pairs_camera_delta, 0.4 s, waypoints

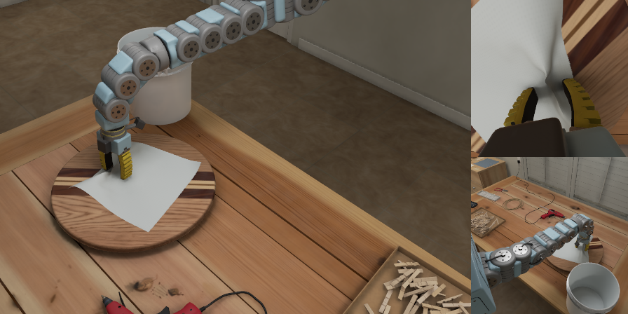R -340 40 1343, -9 79 60, -84 -38 38, 50. Base. Camera 979, 4 -75 -66

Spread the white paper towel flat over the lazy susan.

position x=+1 y=+1 z=+2 rotation rx=-0.1 ry=+0.0 rz=+0.1 grip=+17 | base forward=+0 left=+0 turn_left=+0.0
